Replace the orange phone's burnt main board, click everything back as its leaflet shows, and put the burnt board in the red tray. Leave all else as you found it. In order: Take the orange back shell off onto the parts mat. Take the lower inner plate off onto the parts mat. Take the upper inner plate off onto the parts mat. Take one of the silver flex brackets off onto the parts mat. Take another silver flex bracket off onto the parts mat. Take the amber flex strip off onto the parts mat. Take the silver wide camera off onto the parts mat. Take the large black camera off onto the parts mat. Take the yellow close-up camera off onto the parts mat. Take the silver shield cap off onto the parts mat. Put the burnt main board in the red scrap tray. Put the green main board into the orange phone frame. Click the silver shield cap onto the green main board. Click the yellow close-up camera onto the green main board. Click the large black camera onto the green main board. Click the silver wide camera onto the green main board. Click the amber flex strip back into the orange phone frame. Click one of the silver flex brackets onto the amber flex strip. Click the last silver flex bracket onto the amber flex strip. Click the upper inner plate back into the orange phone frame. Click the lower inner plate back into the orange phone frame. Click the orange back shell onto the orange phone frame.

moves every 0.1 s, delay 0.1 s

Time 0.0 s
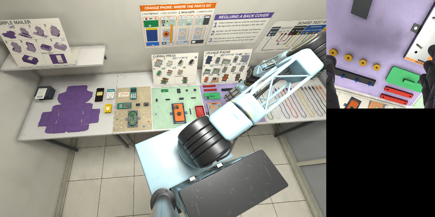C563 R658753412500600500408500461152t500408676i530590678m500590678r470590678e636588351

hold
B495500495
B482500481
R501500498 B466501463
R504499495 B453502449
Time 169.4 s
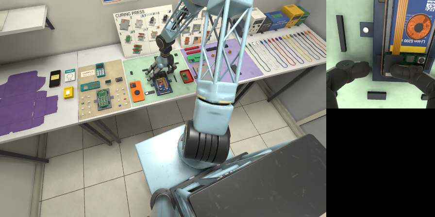C563 R505699426499600500404499472031t500471658i530624657m500526657r470624657e548535374

Rm500502506
R502505501m500502507
R502500500m500503507
R501494500m500503507
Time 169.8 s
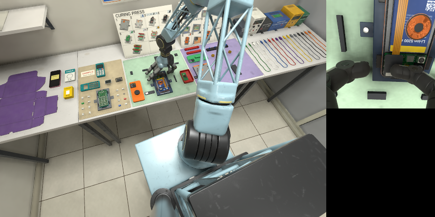C563 R505698426499600500404499472031t500471658i530624657m500526658r470624657e549535373

R497492495501497499500
R491491487501492499500
R483494475502477500500m500499498
R477496466504462502500m500498496
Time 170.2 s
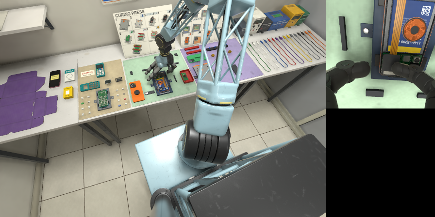C563 R504695424499600501405500468034t500471658i530624657m500529664r470624657e548532371

R473499459504451504500e508493492
R471499457504446505500e514497495
R470500456503444506500e520503500
R470501456502444506500e524509505
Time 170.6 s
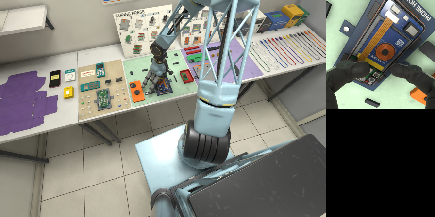C563 R493695409494600504442500418032t500471658i530624657m500527660r470624657e550529368

R471503458501448506500e527518512
R474507463499454506500e526524518
R482512475499469505500e515523519
R490516487499484503500
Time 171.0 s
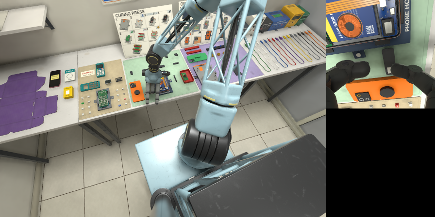C563 R481695392485599499512501401032t500471658i530624657m500527660r470624657e558534371

R496512495499494501500
hold
hold
hold
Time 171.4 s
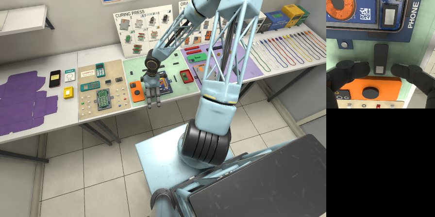C563 R479700388483599495527500404032t500471658i530624657m500527660r470624657e559540375

R500500500
R500502500t500503500m500496500
R499505500t500501500m500497499
R499507500t500504498i500496503m500492496r500496503
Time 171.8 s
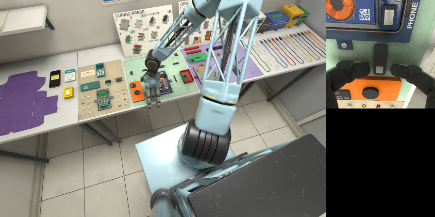C563 R479701388483598495527500404029t500472658i530624657m500525660r470624657e559540376

R499507500500501500500t500502500i500501500m500498500r500501500
R500505500t500501500i500501499m500498500r500501499
Rt500505498i500497503m500492497r500497503
Rt500501500i500501499m500501501r500501499
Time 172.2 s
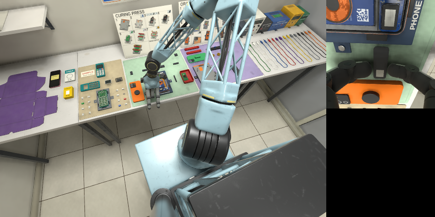C563 R478703388483598495526500403021t500474657i530623658m500519658r470623658e557541377

hold
hold
Rt500501501m500499501
Rt500504500m500495500
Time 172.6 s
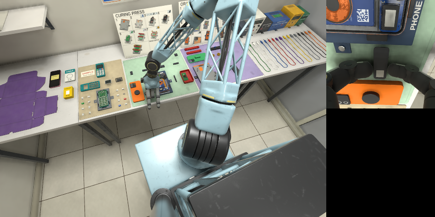C563 R478703388483598495526500403023t500475657i530624657m500521660r470624657e557541377

Rt500505500
Rt500505500m500495500
Rt500499500m500499500
Rt500500499i500497503m500496498r500497503
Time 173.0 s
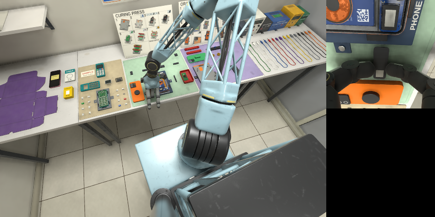C563 R478703388483598495526500403016t500479658i530624657m500518661r470624657e557541377

Ri500495504r500495504
Rt500502499i500493506m500496498r500493506
Ri500493506r500493506
Ri500494505r500494505
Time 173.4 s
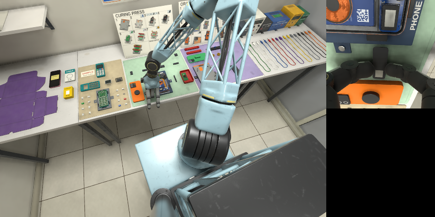C563 R478703388483598495526500403016t500478658i530619662m500517660r470619662e557541377

Ri500493505r500493505
hold
R501495500
R501485500
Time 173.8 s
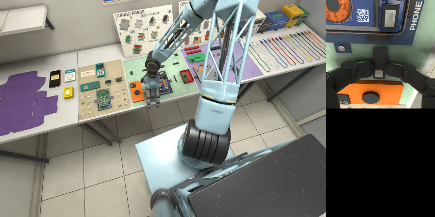C563 R478703388483598495526500403016t500478658i530612667m500517660r470612667e557541377

R512478502
R529478506
R545486509
R551494510
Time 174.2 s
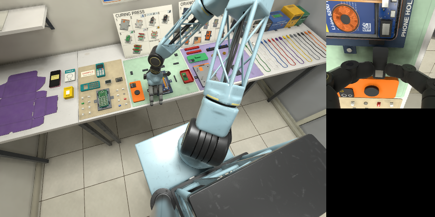C563 R489695390483599496526500403016t500478658i530611667m500517660r470611667e569536370

R545501509500499500500
R533506507500499500500
R519507504
hold
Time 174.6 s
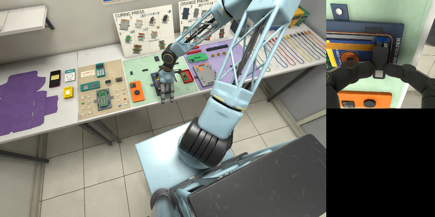C563 R502696393483598496527500404016t500478658i530611667m500517660r470611667e580537366

R502501501
hold
hold
R500501499
R500503499
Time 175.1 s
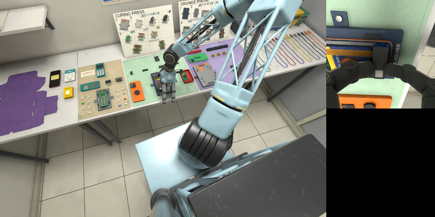C563 R503696393483598496527500404016t500478658i530611667m500517660r470611667e581538366

R500504499
R500503500
Ri500499501r500499501
hold
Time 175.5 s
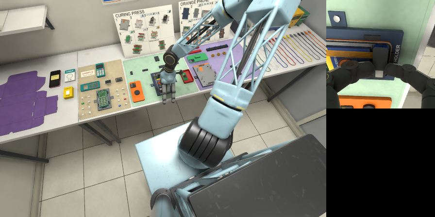C563 R503698393483598496527500404016t500478658i530611667m500517660r470611667e581539367

hold
Rt500501499m500498499
Rt500499500i500501499m500499500r500501499
R500501500m500501500
hold
Rt500498500m500502500
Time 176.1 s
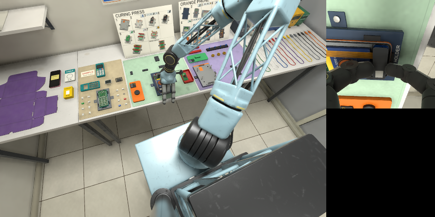C563 R503698393483598496527500404017t500477658i530611667m500518660r470611667e581539367

Rt500496500i500506496m500505500r500506496
Rt500498500i500509493r500509493
Ri500510492r500510492
Ri500507494r500507494
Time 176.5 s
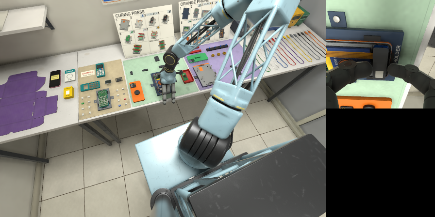C563 R503698393483598496527500404024t500475658i530618663m500522660r470618663e580539367

Ri500505496r500505496
R500498500500500498500
R499496500501500493500
R498495499502500489500
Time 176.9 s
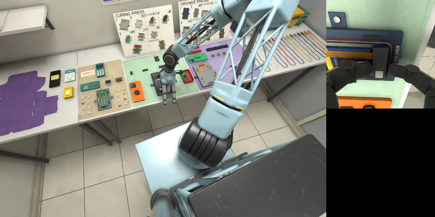C563 R503697393485599496527500404025t500475658i530624657m500523660r470624657e580538367

R498496497502500487500
R501497493502500490500
R504498487501500494500e484491496
R505501486e495495496
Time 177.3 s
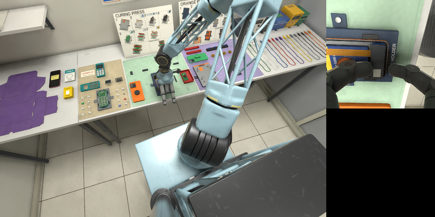C563 R504696391499600498527499404025t500475658i530624657m500523660r470624657e566532366

R503504491
R500507497
R499507499
R500506499
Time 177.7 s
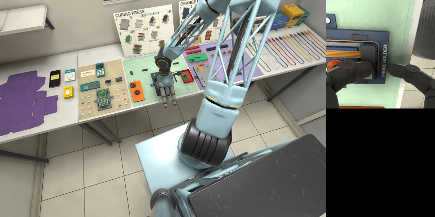C563 R505697388501600498527498404024t500475657i530624657m500523660r470624657e564531366

R501508499
R501508499t500499502
Rt500499503
hold
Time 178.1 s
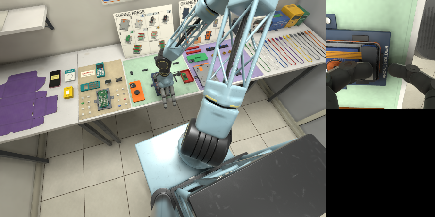C563 R504698389500600499527499404023t500476655i530624657m500523660r470624657e563532367

Rt500498505
R501506498
R501505498t500498506
R501500498t500497506
R500494498t500497506
R494491498t500497505
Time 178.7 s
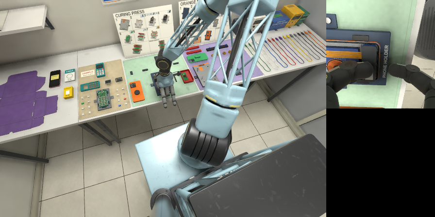C563 R505698388500600500527500404023t500476657i530624657m500523660r470624657e563531366

R485491499t500498502
R471494499t500501498
R460497499500500500500t500502497
R452499499t500501497
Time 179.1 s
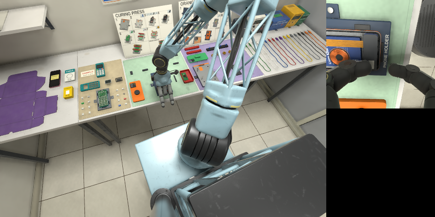C563 R499694388501600498527498404026t500473661i530624657m500523660r470624657e560530366

R448499498
R447500498501499501500t500500499e467510515
R447500498e467511514
R450500498e467511512
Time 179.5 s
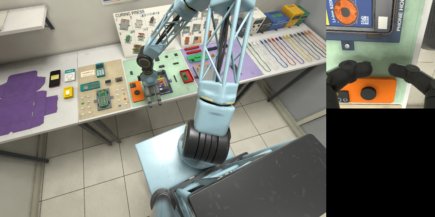C563 R479694387501600499527499404025t500475658i530624657m500523660r470624657e547533372

R453501499e468511510
R464504499501500500500e474511509
R477506499e481509507
R489505499e490505504
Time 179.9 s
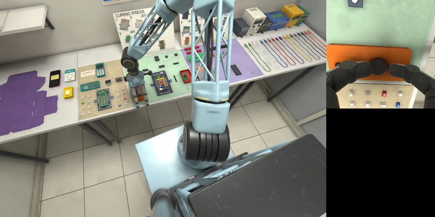C563 R460695387501600499527499404024t500475658i530624657m500523660r470624657e535538376

Re496501501
hold
hold
hold
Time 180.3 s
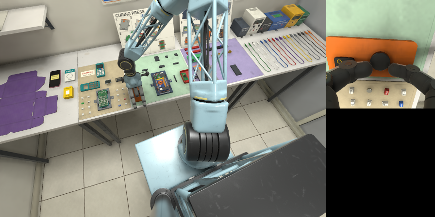C563 R457696386500600500527500404024t500475658i530624657m500523660r470624657e532539377

R500502500500500501500t500499500m500502500
R500503500t500495500m500505500
R500505500t500492500m500508500
R500505500t500492500m500508500
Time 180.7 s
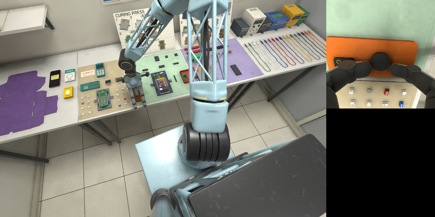C563 R457697386499600500527500404030t500472658i530624657m500526660r470624657e532539377

R500506500501501501500
R500505500
R500504500
R500503500
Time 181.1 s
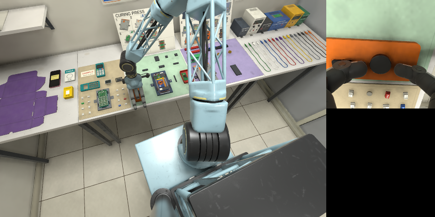C563 R457699387499600501527501404043t500466658i530624657m500532660r470624657e531540378

hold
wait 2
Rt500506500m500496500
Rt500507500m500495500
Rm500495500
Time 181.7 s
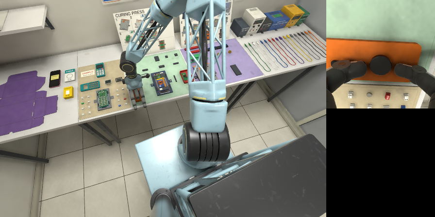C563 R457700387499600501527501404042t500467658i530624657m500532660r470624657e530540378

Rt500504500m500495500
Rm500495500
Rt500497500m500498500
Rt500499499i500499501m500497498r500499501
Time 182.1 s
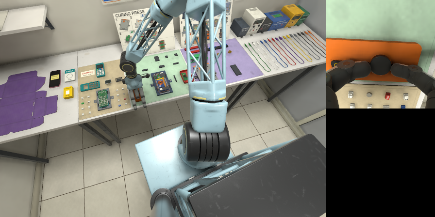C563 R457700387499600501527501404031t500472658i530624657m500526661r470624657e530540378

Rt500501498i500495504m500495497r500495504
Rt500503499i500493506m500494498r500493506
Ri500492506r500492506
Ri500492506r500492506
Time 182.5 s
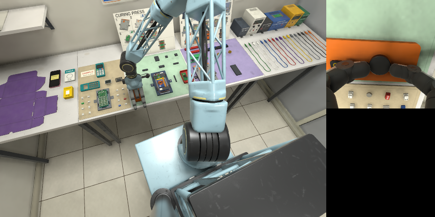C563 R457700387499600501527501404030t500471658i530620661m500524659r470620661e530540378

Rt500504499i500493505r500493505
Ri500493505r500493505
R500499500i500494504r500494504
R500490500t500504498i500494503m500494498r500494503
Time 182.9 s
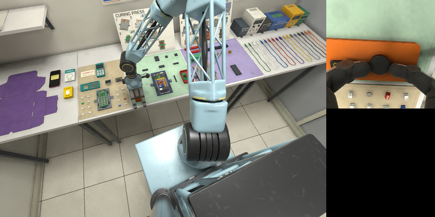C563 R457700387499600501527501404030t500471658i530611667m500524660r470611667e531540378

R503480501t500506498i500494503m500493498r500494503
R516474506i500493504m500492497r500493504
R532477513499500500500i500493504r500493504
R545485520t500506497i500493504m500491496r500493504
